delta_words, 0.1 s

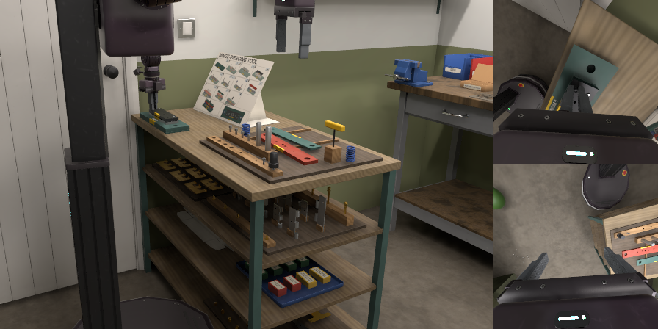R 103 124 1157, 0 100 0, -34 0 94, 110. L -400 482 2146, 0 100 0, 63 0 78, 9. Base. Camera 1361, 0 33 95, 100 -1 0

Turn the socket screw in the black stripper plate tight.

R right 0 L up 1 away 1 cw 27 close 9 B500500500
